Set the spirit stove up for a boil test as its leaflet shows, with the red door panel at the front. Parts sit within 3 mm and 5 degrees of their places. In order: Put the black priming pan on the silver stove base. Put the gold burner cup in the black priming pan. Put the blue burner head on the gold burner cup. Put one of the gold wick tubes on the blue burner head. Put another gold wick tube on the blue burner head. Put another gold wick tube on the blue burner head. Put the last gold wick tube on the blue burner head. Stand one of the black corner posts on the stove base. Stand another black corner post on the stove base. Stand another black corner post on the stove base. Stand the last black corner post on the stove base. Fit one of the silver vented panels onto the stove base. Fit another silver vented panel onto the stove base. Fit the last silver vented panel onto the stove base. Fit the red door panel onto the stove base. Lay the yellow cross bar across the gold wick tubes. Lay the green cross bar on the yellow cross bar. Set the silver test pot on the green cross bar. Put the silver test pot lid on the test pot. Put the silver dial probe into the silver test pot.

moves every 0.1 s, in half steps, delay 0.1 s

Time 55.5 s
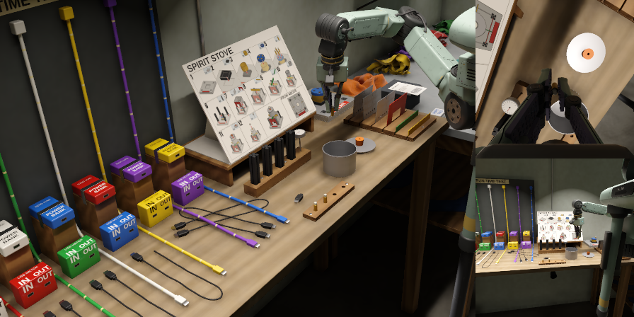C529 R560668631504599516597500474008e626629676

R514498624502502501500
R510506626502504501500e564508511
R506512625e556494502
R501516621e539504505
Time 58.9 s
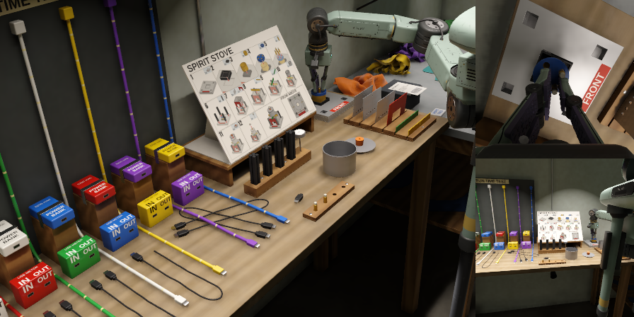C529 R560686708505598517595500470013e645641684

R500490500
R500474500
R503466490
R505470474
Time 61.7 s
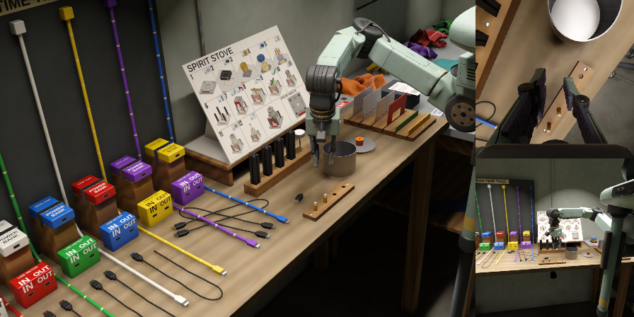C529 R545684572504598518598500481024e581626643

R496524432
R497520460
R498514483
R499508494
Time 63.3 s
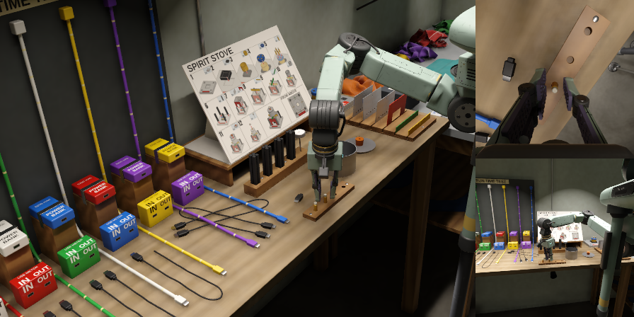C529 R544698556503598517598500481022e572632631

hold
hold
R500500500500500500497
hold
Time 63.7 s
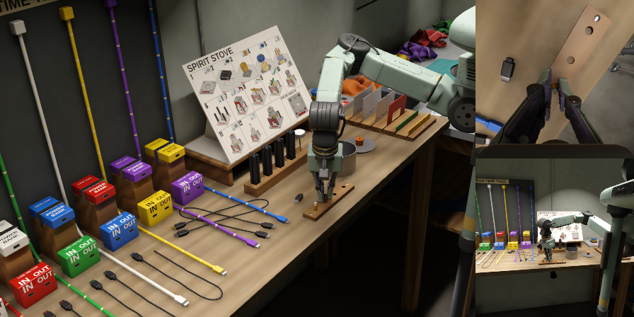C529 R544699556503598517598500481008e572632631

hold
hold
R500486500
R499470504
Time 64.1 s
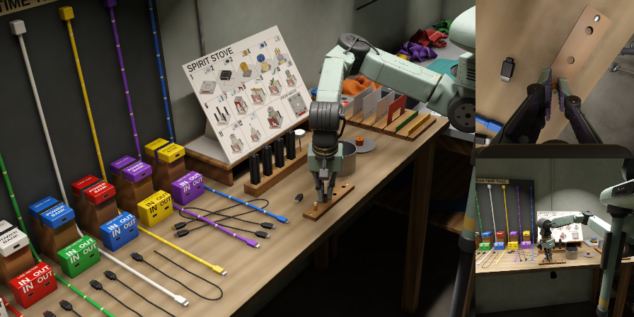C529 R544699556503598517598500481008e572632631

R500462527500502500500
R499460554
R499452582500502500500
R502442597500502500500
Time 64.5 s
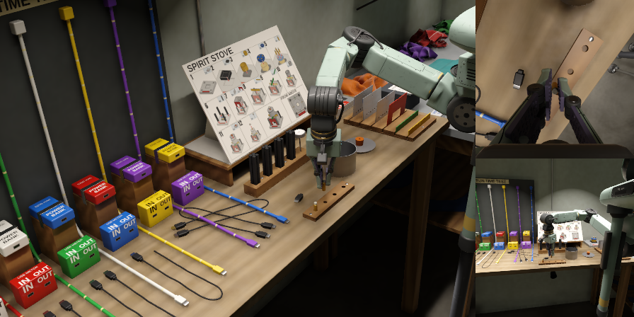C529 R544692562503598517598500481008e576629636

R504440608
R503442615501502498500
R508446619501504498500
R510448620
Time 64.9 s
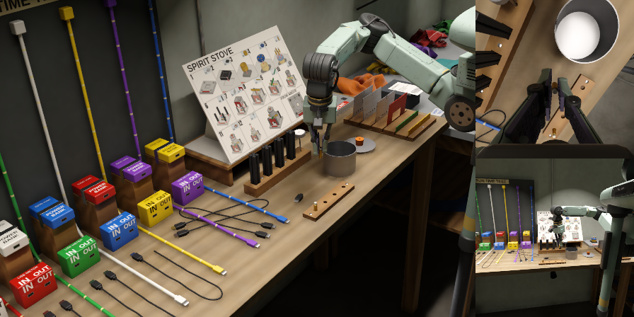C529 R545678588503599517598500479008e589625652

R514456618
R517460623501502498500
R520468626
R523474625
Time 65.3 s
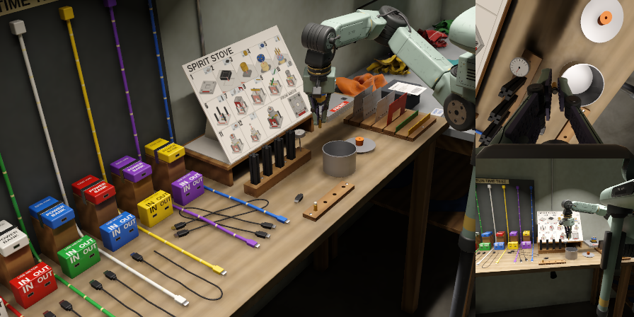C529 R549668613504599516597500477008e606624666

R525480626
R525484626503502500500
R526490625e586496525
R526496628e586494520
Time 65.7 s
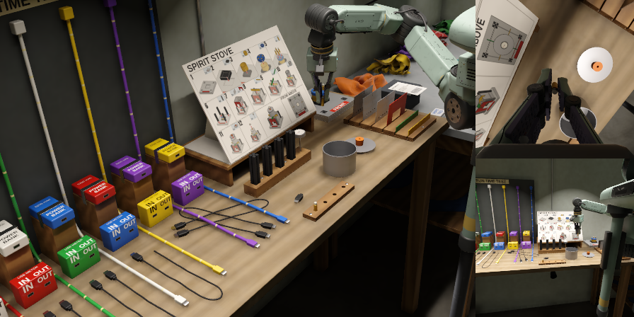C529 R554664640504599517597500477008e623628675

R528500629501502498500
R525504626
R522508627500502500500e561498506
R518512629502502501500e552494501
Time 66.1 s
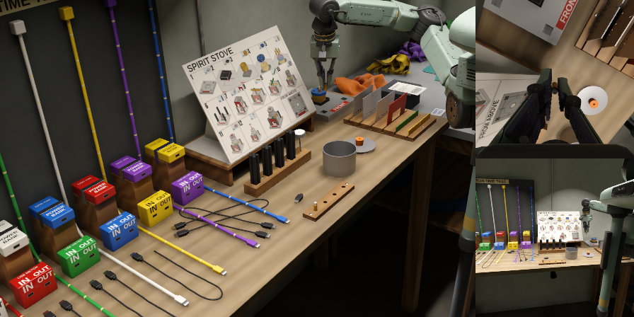C529 R560664667504599516597500476008e640629680

R510514626502504501500
R502522630
R495528626503504500500
R492534624503506500500
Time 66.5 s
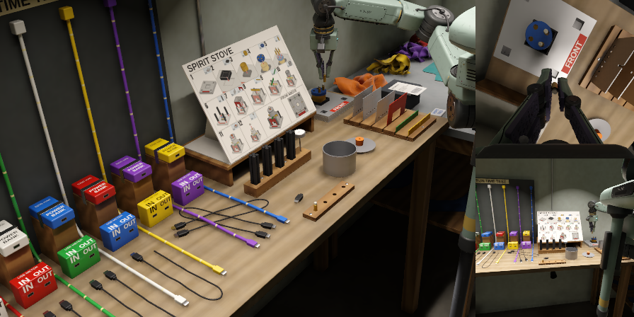C529 R563668695505599516596500473008e647631681

R484544604502506501500
R482552584502504501500
R485548546
R491540518
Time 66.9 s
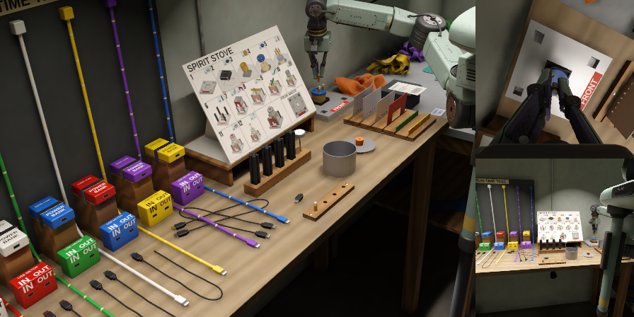C529 R561676714505599515595500470008e642637682

R494524501
R498510499
R498500499502502501500
R498500499
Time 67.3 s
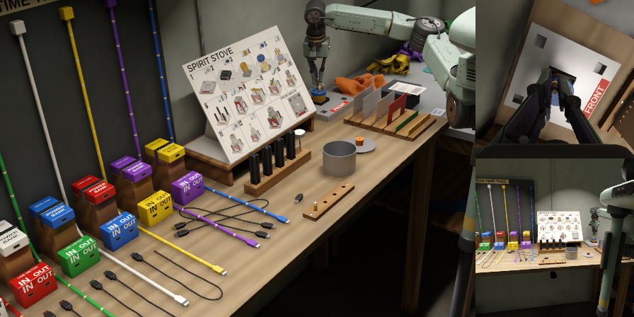C529 R560682717505599516595500470008e642639683

hold
hold
R500504500
R501508498
R501512498
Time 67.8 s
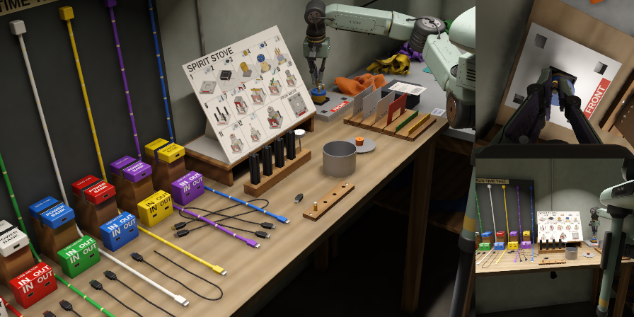C529 R560682716505598517595500469008e642640683

R500514500
R500510500
hold
hold
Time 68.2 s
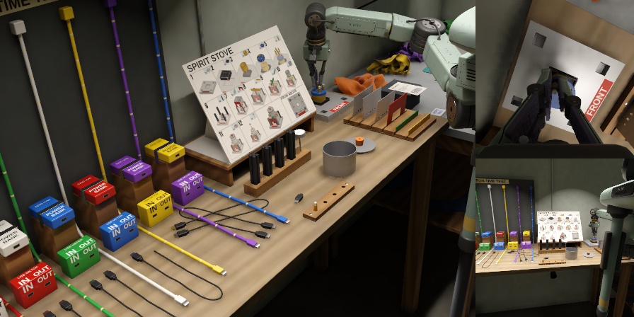C529 R560684716505598517595501469008e643641684

hold
hold
R500506500
R500512500
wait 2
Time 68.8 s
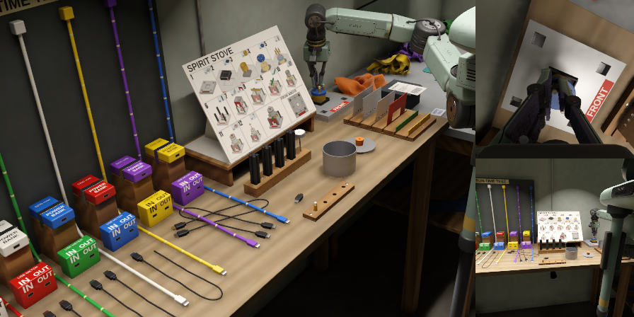C529 R560686716505599517595500469008e643641684

hold
R500502500500500500507
hold
hold
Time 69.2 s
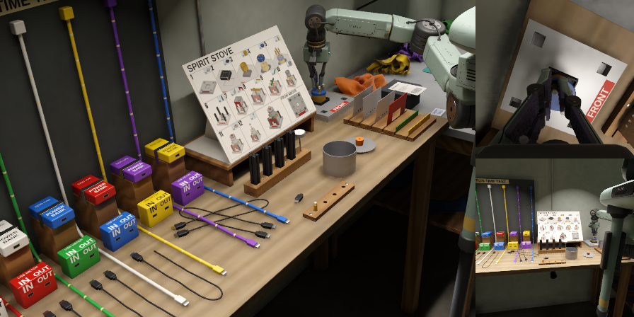C529 R560686716505599516595500469010e643641684

hold
R500488500
R500466500
R505450484500498500509
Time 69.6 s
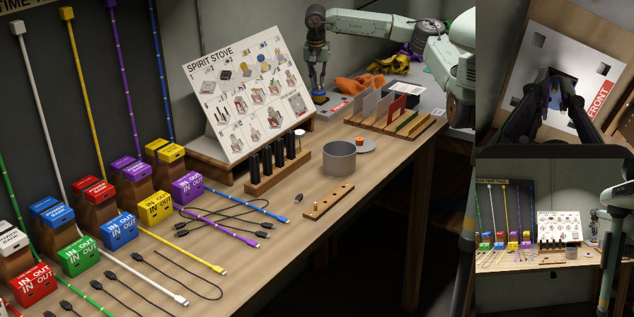C529 R560684716505599517595500469015e643641684

R513448452
R520454420
R525466394
R524474378498498499500
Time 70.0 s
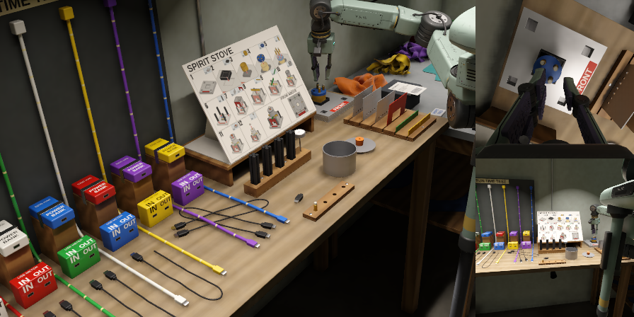C529 R562675707505598517595501470024e646635682

R523482370498496499500
R519486369
R512490364498498499500
R504494365498498499500
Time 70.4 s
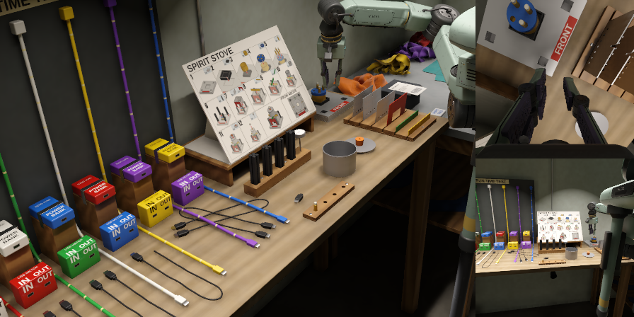C529 R567671681504598518596501472024e652631680

R496498366498498499500
R486500366498496499500
R478502366
R475506371497498500500
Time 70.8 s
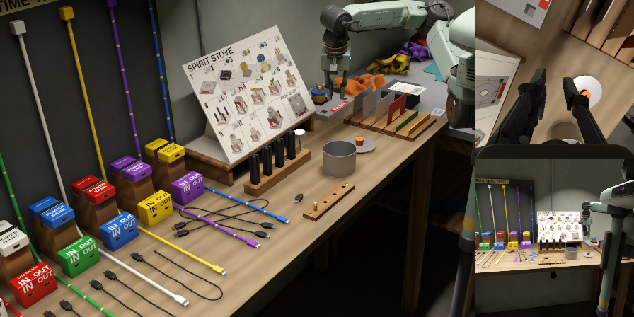C529 R565670649504598518597501474024e644625678

R469510369497496500500e409482474
R466514369e388508476
R464516372497498500500e387510467
R462520371497496500500e387506454
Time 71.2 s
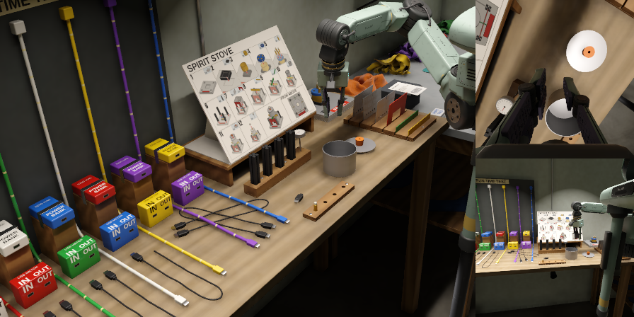C529 R559672622504598518597500476024e625621673

R464522375e384518448
R464526375497498500500e389520438
R463528377497498500500e398506423
R462528374499496502500
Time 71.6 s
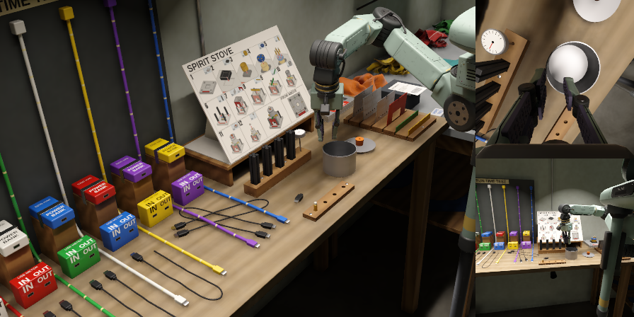C529 R552676598504598517597500478024e601624662

R464528378
R464532375499498502500
R464532375
R467530385497498500500
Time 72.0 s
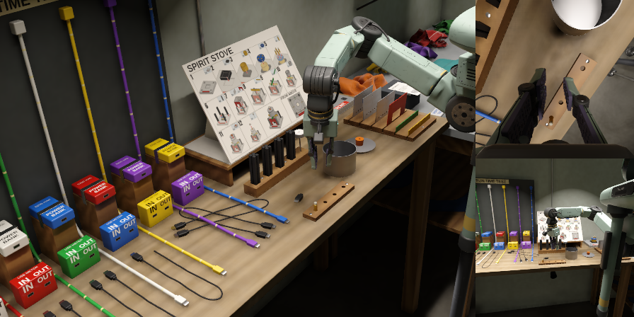C529 R543683569504598518598500480024e582624642

R470528400
R477524425499498502500
R487522455
R493516480
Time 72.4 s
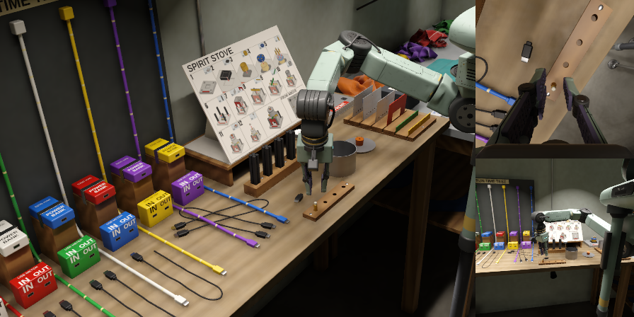C529 R537689549504598518598499481024e571628623

hold
hold
hold
R500518500
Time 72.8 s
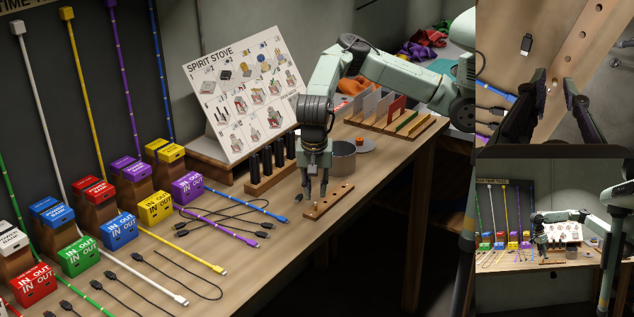C529 R537691548503598517598500481024e569629621

R499534502
R499538502
R500530500500500500484
R501520498
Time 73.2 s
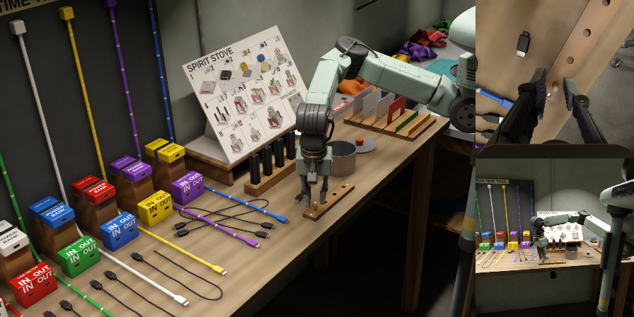C529 R537697548503598517598500481024e569631621

R500510500
hold
hold
R500500500
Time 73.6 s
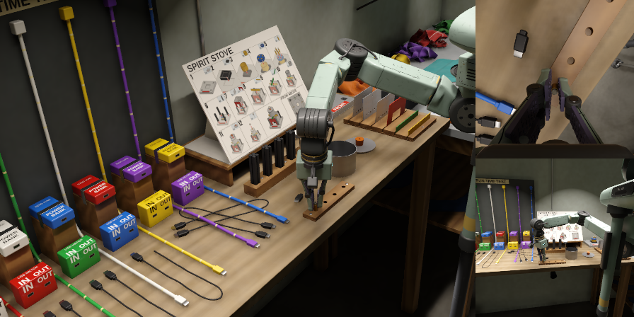C529 R537699548504598517598500481008e568633621

hold
R500500500500500500497
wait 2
R500486500
R500472503
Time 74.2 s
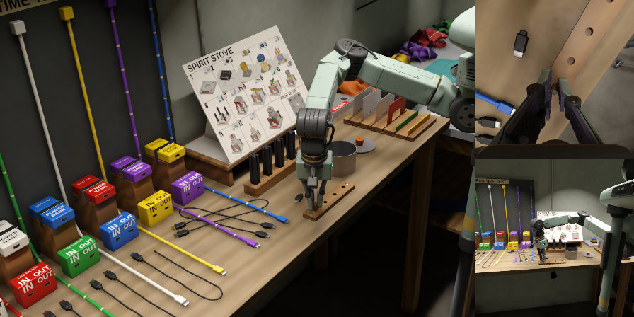C529 R537699548503598517598500481008e568633621

R499468524
R499470552
R500464580
R502456597500502500500
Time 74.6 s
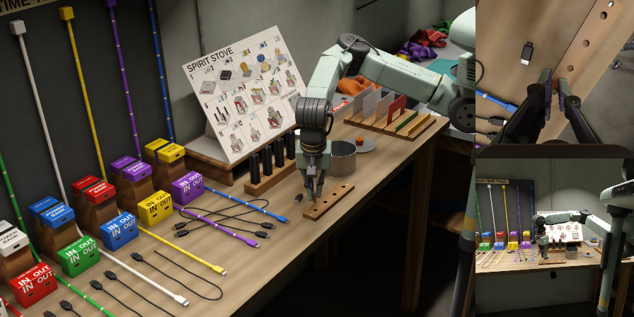C529 R537693553503598517598500481008e571630626

R504452611
R509454614500502500500
R512458614
R515460616501502498500
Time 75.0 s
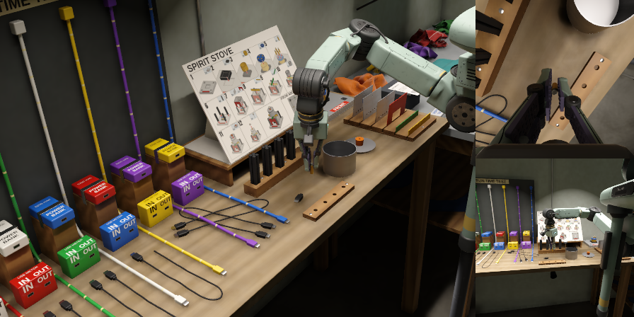C529 R538683576503599517598501480008e582625643

R521462618
R526466615501502498500
R530470616501504498500
R535476617
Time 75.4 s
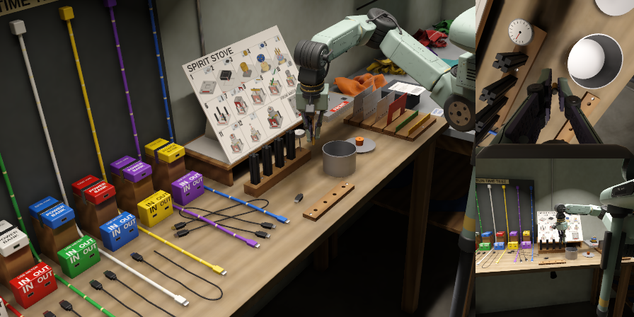C529 R542675601503599516598500479008e598623659

R539480615503502500500
R540482616503502500500
R542484617501504498500
R542488617
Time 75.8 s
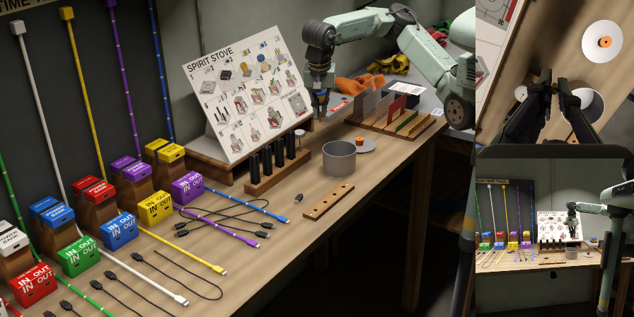C529 R551670625503598517597501477008e617625672

R539492617501502498500
R535494619501504498500
R529496617e575502514
R522498624502504501500e571494506
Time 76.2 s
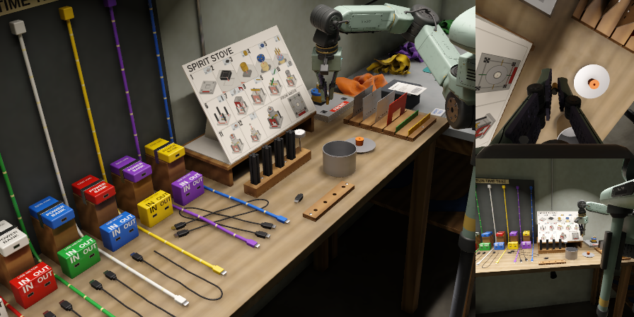C529 R560668650505599516597500475008e635629679

R513498622e549502505
R504500624503502500500
R493504622501502498500
R484508621501504498500
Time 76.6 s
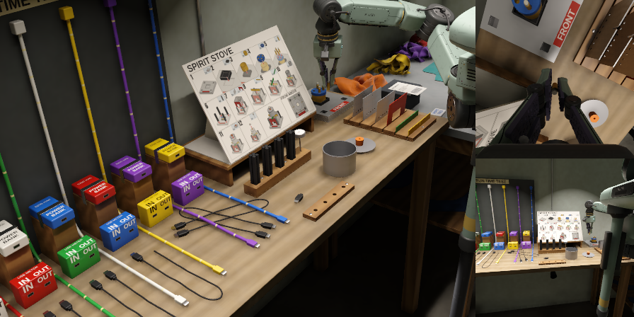C529 R563668677505599516596500473008e647630680

R476516618
R470526615502502501500
R469542597503502502500
R473552572
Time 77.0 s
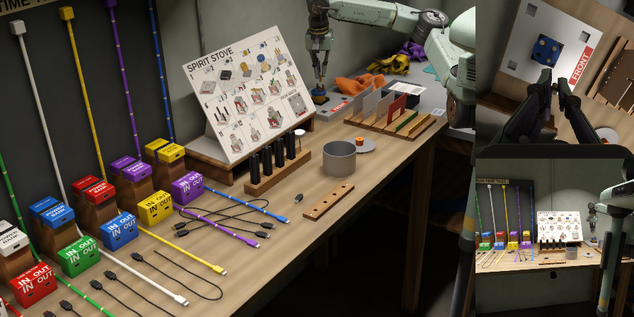C529 R560671702506599516596499470008e642634682

R482550537
R490540513
R494524501502500501500
hold
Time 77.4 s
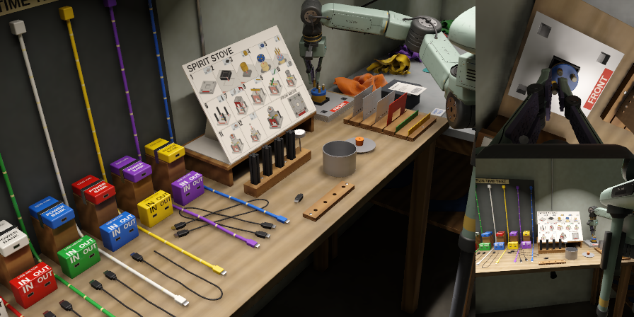C529 R556681712505598517595500470008e639639683

hold
hold
hold
R500504497
R498508496
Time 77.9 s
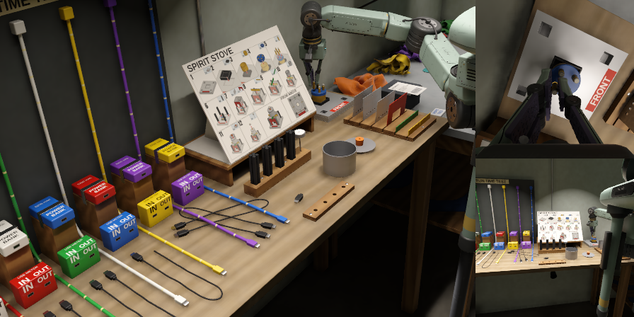C529 R556682712505598517595500470008e639640683

R500512497
R500514500
hold
hold
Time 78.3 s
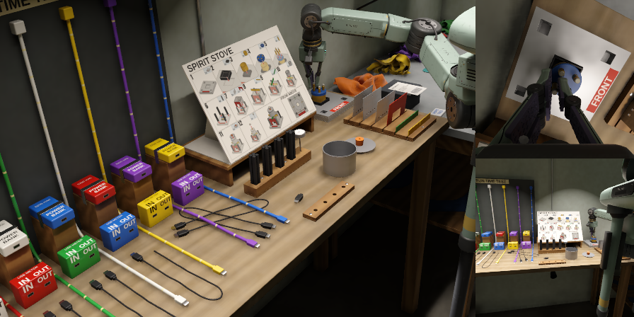C529 R556684712505598517595500470008e640641683

R498500499
hold
R500502500
R500506500
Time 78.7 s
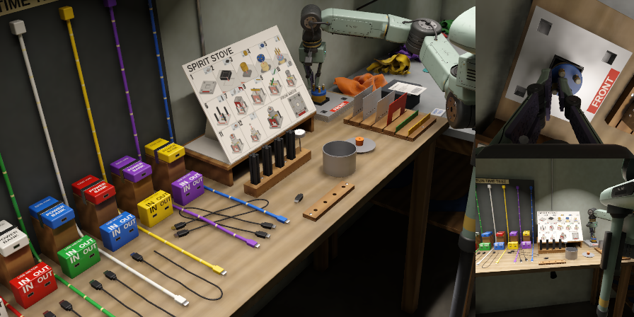C529 R556684712505598517595500470008e640641683

R500512500
hold
hold
hold
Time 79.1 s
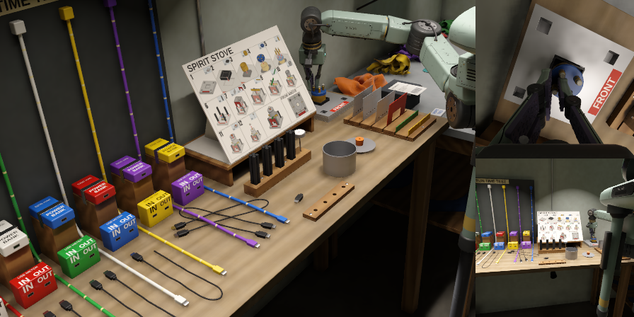C529 R556686712505598517595500470008e640642684

hold
R500500500500500500507
hold
hold
hold
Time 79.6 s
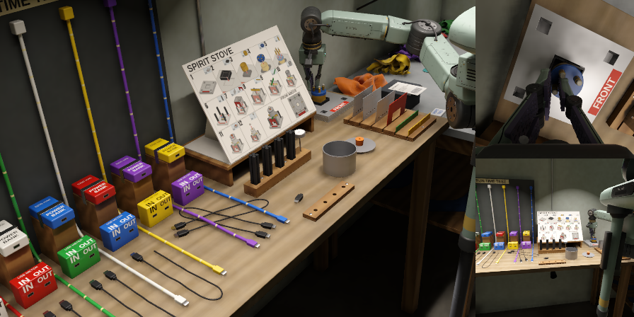C529 R556686712505598517595500470010e640642684

R500496500
R500480500
R501458498500500500523
R506434485
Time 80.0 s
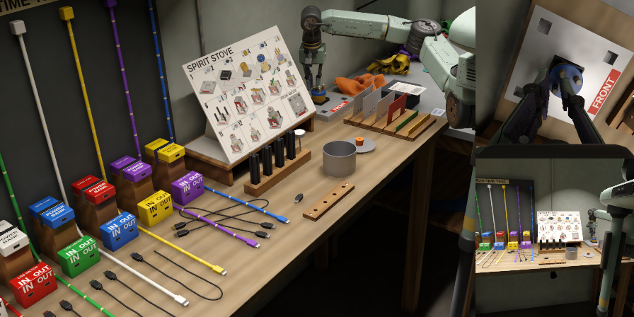C529 R556684712505598517595500470015e640641683

R513420467
R521424438500502500500
R528436413501504498500
R530454395501506498500
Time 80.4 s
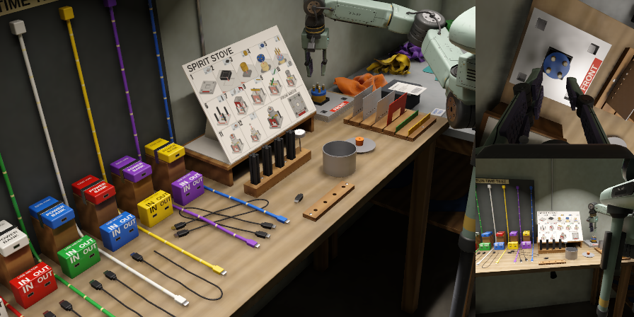C529 R558671707505598517595501470033e641633681

R526470386498508499500
R519480379498510499500
R508488380501514498500
R493498380501518498500
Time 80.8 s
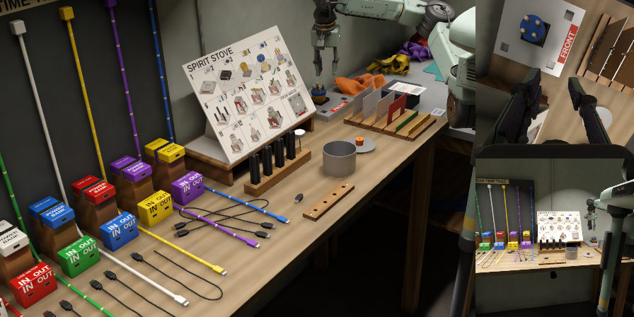C529 R563661681506598518593501464038e646626679

R476506379501522498500
R461512383500524497500
R449514389501524496500
R440514394502522497500
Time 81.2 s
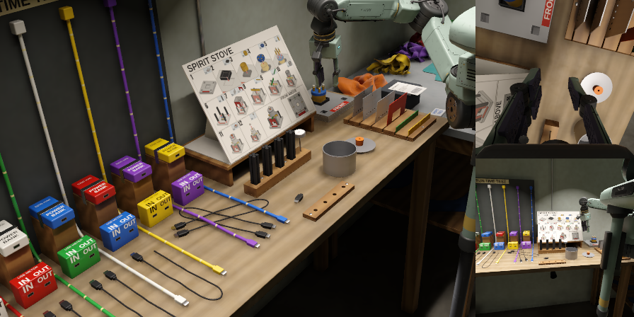C529 R559662656510598519587501451038e636620674

R432516394501520498500
R430516397500516500500e389518464
R428516400500512500500e388532463
R426516402500508500500
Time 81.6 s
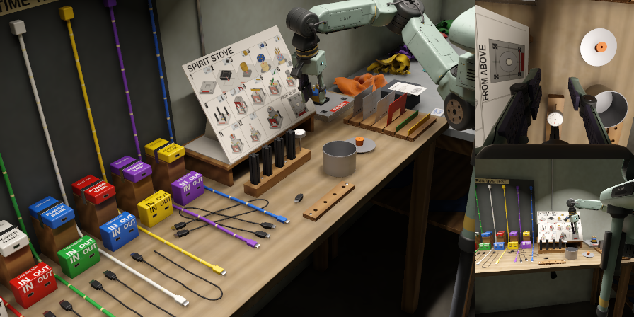C529 R547665637515597519580500440038e614618666

R431514405502506501500
R438510416
R449510434499502502500
R466512459499502502500
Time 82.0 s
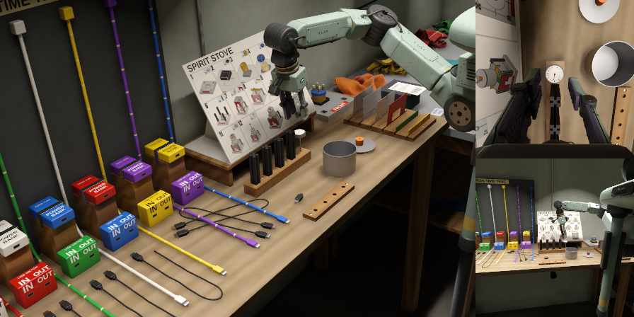C529 R530668614516597519576500435038e594621654

R481514478
R493510492
hold
hold
